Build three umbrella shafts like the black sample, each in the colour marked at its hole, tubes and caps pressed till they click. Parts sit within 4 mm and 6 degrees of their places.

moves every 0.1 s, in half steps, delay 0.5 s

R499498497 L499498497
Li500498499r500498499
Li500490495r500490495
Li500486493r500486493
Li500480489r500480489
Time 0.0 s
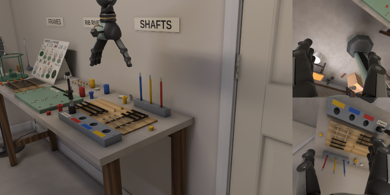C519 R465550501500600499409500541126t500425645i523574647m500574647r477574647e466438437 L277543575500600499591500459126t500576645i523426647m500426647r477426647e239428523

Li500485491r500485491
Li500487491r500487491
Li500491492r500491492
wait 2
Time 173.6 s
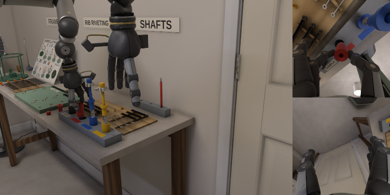C519 R486550406499600499467500594126t500425645i523574647m500574647r477574647e440437362 L427596510510599503483505402024t500522644i523421645m500480646r477414642e406489570

L497522501t500501500i500499500m500499500
L497512501i500499500
Lt500501500
Lt500501500m500500499
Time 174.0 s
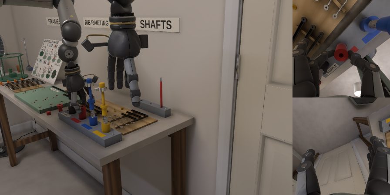C519 R486550406499600499467500594126t500425645i523574647m500574647r477574647e440437362 L428601511509600503483505402024t500522644i523422645m500480646r477414642e405491571

Lt500503500m500498500
Lt500506500i500492496m500494500r500495496
L497496501i500486492r500491494
L497478501i500482489r500487491
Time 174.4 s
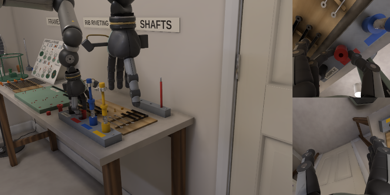C519 R486550406499600499467500594126t500425645i523574647m500574647r477574647e440437362 L428604511510599503483505402027t500523645i523421645m500478646r477414642e405493570

L497454501t500498500i500483487m500502500r500487490
L501428503501494498500t500496500m500504500
L503406502500490496500
L510396503501488494500t500496500m500504500
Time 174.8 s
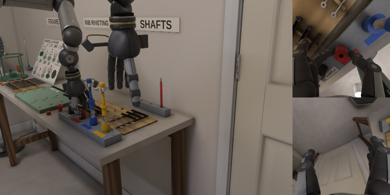C519 R486550406499600499467500594126t500425645i523574647m500574647r477574647e440437362 L428604511510599503483505402036t500528645i523415642m500474646r477410639e405493570

L519396506503486495500t500496500m500504500e501412494
L534400510503484495500t500496500m500504500e500404491
L546406512501484494500t500496500m500504500e494416490
L560416515502482492500t500498499i500496496m500503499e495418484
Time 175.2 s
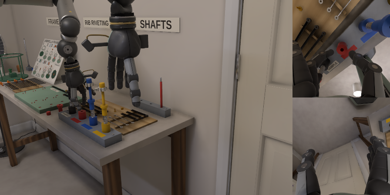C519 R486550406499600499467500594126t500425645i523574647m500574647r477574647e440437362 L428593511511599504486505401033t500527645i523401633m500475646r477399631e405487571

L569428520502480492500t500494498i500498498m500510497r500502502e497432477
L581438522502480492500t500498500i500496496m500501500r500500499
L588450524502480492500t500497499i500496497m500505499r500501500
L594464525503480490500t500502501i500495495m500496502r500499499
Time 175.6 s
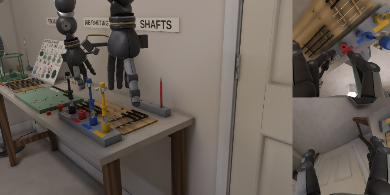C519 R486550406499600499467500594126t500425645i523574647m500574647r477574647e440437362 L436568513516599507499507400024t500522645i523402633m500480646r477398629e404465571

L597478527503480490500t500499500i500496496m500501500
L599490528503482490500t500501501i500497497m500497501r500497498
L599498528503482490500m500498501r500496496
L602506527503480490500r500497497
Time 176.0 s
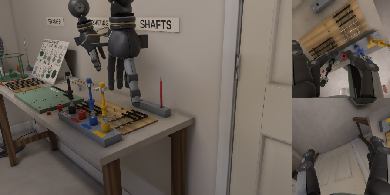C519 R486550406499600499467500594126t500425645i523574647m500574647r477574647e440437362 L454555518520597511514508401016t500519644i523402633m500485645r477400632e404454567

L599514528503482490500r500498498
L597522527503484490500
L596528526501484489500
L589538525503484490500
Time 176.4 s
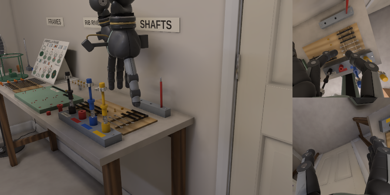C519 R486550406499600499467500594126t500425645i523574647m500574647r477574647e440437362 L476552523524596516529509405018t500519644i523398629m500483646r477399631e409456560

L580546524502486492500
L557546518501492494500
L534540510503494495500
L511522504
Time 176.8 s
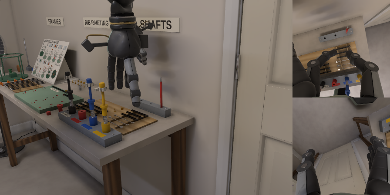C519 R486550406499600499467500594126t500425645i523574647m500574647r477574647e440437362 L496556528526594521540509409019t500520645i523397629m500483647r477397629e416461551

hold
hold
hold
hold
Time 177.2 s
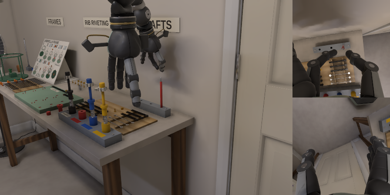C519 R486551406499600499467500594126t500425645i523574647m500574647r477574647e440437362 L511565533528593524549508413019t500520645i523397629m500483647r477397629e422473537

hold
L496500500
L495500502
hold
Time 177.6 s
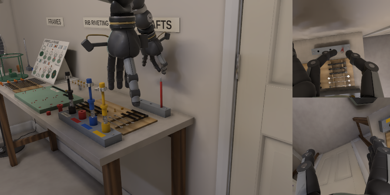C519 R486550406499600499467500594126t500425645i523574647m500574647r477574647e440437362 L512567533529592525549508413019t500520645i523397629m500483647r477397629e423476534

hold
hold
L491516500
L489534499
L491544500
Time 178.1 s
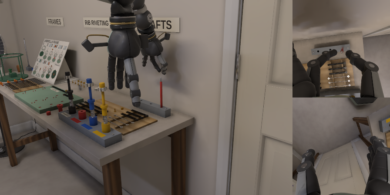C519 R486550406499600499467500594126t500425645i523574647m500574647r477574647e440437362 L512567533529592525549508413019t500520645i523397629m500483647r477397629e423476534

L497540501
L496542500
L497540501t500499500m500502500
L495538502t500496500m500505500
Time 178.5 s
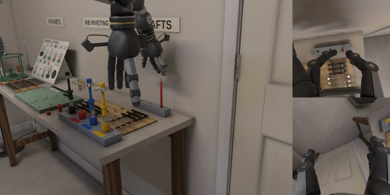C519 R486550406499600499467500594126t500425645i523574647m500574647r477574647e440437362 L511571532529592525549508413019t500520645i523397629m500483647r477397629e423478534

L495530502
L496518503t500496500m500505500
Lt500496500m500505500
Lt500496500m500505500
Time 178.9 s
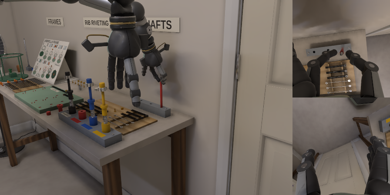C519 R486550406499600499467500594126t500425645i523574647m500574647r477574647e440437362 L512581532529592525549508413019t500520645i523397629m500483647r477397629e424484532

Lt500496500m500505500
Lt500498499i500500501m500505498
L495494502t500493497i500504504m500513494r500504504
L495478502t500488494i500506505m500520489r500506505
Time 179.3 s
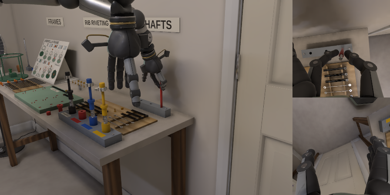C519 R486550406499600499467500594126t500425645i523574647m500574647r477574647e440437362 L512585532529592525549508413010t500516645i523397629m500488647r477397629e424488530

L493456501t500486494i500508506m500521489r500506505
L488440498498498499500t500486494i500507505m500521489r500506505
L477434496498492499500i500506505r500506505
L447440489500484500500i500507504r500507505
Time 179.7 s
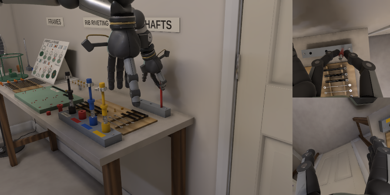C519 R486550406499600499467500594126t500425645i523574647m500574647r477574647e440437362 L512585532529592525549508413006t500514645i523397629m500490647r477397629e424488530

L418448479500478500500i500507504r500506504
L400458474500472500500i500506504
L395468471499468502500i500507504r500505503e489468524
L393478470499466502500i500507504r500505503e492458507
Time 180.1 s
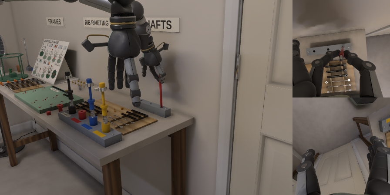C519 R486550406499600499467500594126t500425645i523574647m500574647r477574647e440437362 L510574532529592526552508415004t500513644i523406636m500491646r477405635e423479536

L391482469499464502500e491440491
L390490471499464502500i500504502r500504502e494440478
L390492471499462502500e494440469
L389496473499462502500e494444465
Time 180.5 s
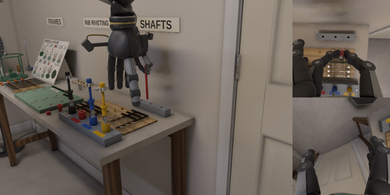C519 R486550406499600499467500594126t500425645i523574647m500574647r477574647e440437362 L490565527524592531567507426004t500513644i523414641m500491646r477411640e419469545

L388498472501462503500i500502501r500503501e494448462
L389502473501464503500e496464466
L392508472499466502500r500503501e499482477
L394514473499470502500r500503501e500486475
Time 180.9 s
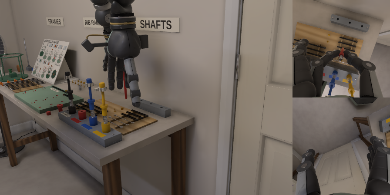C519 R486550406499600499467500594126t500425645i523574647m500574647r477574647e440437362 L468562520515592535584507446004t500513644i523420644m500491646r477417643e417456543

L397522475499472502500e505498475
L421528481499478502500
L450530486499486502500
L478520495
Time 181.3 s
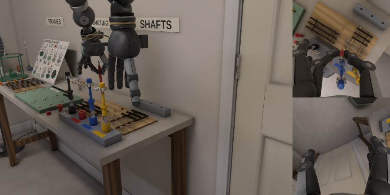C519 R486550406499600499467500594126t500425645i523574647m500574647r477574647e440437362 L444562514505592538595507470004t500513644i523421645m500491646r477420644e416447537

hold
hold
hold
hold
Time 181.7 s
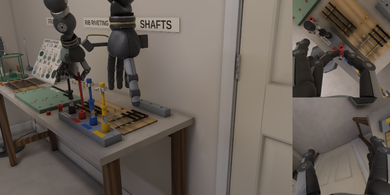C519 R486550406499600499467500594126t500425645i523574647m500574647r477574647e440437362 L428567510499592538599507485004t500513644i523421645m500491646r477422645e417447534

hold
L499498502
hold
hold
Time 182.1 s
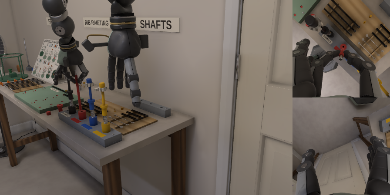C519 R486550406499600499466500594126t500425645i523574647m500574647r477574647e440437362 L427569509498592538599508486004t500513644i523421645m500491646r477422645e418450533

hold
L498498503
L501500507
L501502510
L500504509
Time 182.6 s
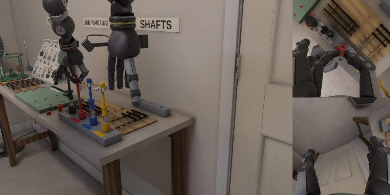C519 R486550406499600499467500594126t500425645i523574647m500574647r477574647e440437362 L427569509498592538599508486004t500513644i523421645m500491646r477422645e418450533

L497506505
L497508501
L497510501
L497510501
L497510501
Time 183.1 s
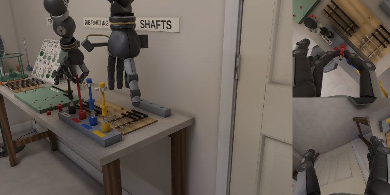C519 R486550406499600499467500594126t500425645i523574647m500574647r477574647e440437362 L427569510498592538599508486004t500513644i523421645m500491646r477422645e418450534

L497510501
L496510503
L497510501
L497510501t500493497m500511495
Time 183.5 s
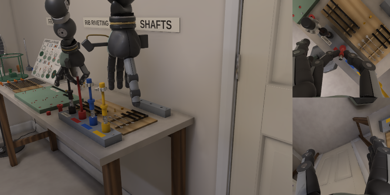C519 R486550406499600499467500594126t500425645i523574647m500574647r477574647e440437362 L428571511498592538599508486004t500513644i523421645m500491646r477422645e418451534

L497510501t500501500m500501500
L497508501m500499500
Lt500501500
Lm500500499
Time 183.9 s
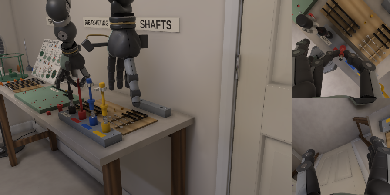C519 R486550406499600499467500594126t500425645i523574647m500574647r477574647e440437362 L428573511498592538599508486004t500513644i523421645m500491646r477422645e419453533

Lt500501500m500499500
Lt500505500i500498499m500495500r500498499
Lt500508500i500488493m500491500r500488494
Lt500506500i500486492m500493500r500483491
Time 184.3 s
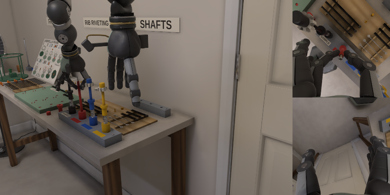C519 R486550406499600499467500594126t500425645i523574647m500574647r477574647e440437362 L428576511498592538599508486007t500515644i523421645m500489647r477422645e420455533

Lt500502500i500485491m500496500r500486492
Li500487491r500488491
Li500490492r500492493
Li500493494r500493494
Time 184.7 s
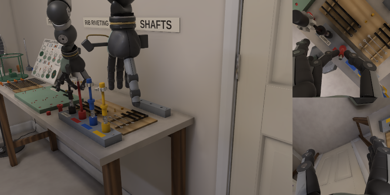C519 R486550406499600499467500594126t500425645i523574647m500574647r477574647e440437362 L427576511498592538599508486012t500517645i523421645m500487647r477421644e420455533

Lr500495496
hold
hold
hold
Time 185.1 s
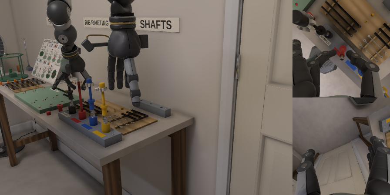C519 R486550406499600499467500594126t500425645i523574647m500574647r477574647e440437362 L428576511498592538599508486021t500521645i523405635m500481647r477405636e420455533

hold
L498494503
L496478503
L497456501
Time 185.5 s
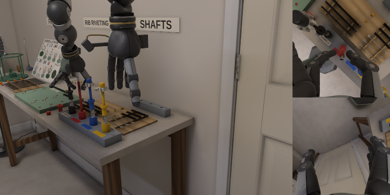C519 R486550406499600499467500594126t500425645i523574647m500574647r477574647e440437362 L428576511498592538599508486021t500521645i523398630m500481647r477397629e420455533

L497436501
L495424504t500502500m500498500
L491432520e469446522
L487450541m500498500
